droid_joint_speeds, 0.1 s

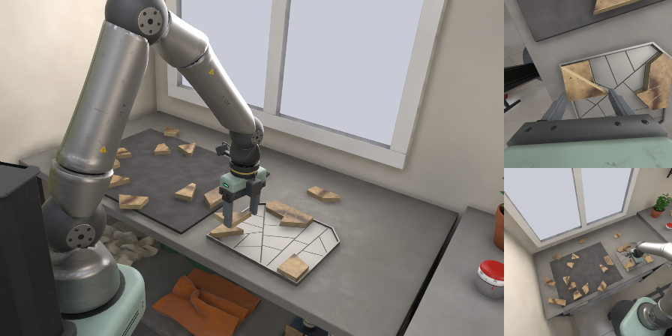R joints 43 16 5 126 -2 38 -95, 347 -246 71, 0 0 -100, 85 -53 0, 77. Torso joints 532. Base. Camera -553 -440 685, 87 17 -46, 22 -97 6

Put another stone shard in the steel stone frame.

[0.15, 0.11, 0.05, 0.09, -0.03, -0.21, -0.47, 0.39, 0.001, 0.000, 0.000, 0.00]
